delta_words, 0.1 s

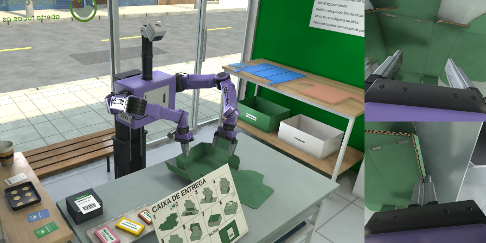R 68 937 1521, 18 97 -16, -74 24 63, 2. L 257 885 1489, -15 98 -11, 74 4 -67, 92. Base. Camera 1001, 2 44 90, 100 -5 0

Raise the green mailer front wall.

R left 2 down 6 away 1 tipaway 1 cw 1 tipleft 1 close 2 L right 69 down 5 away 9 tipaway 10 tipright 4
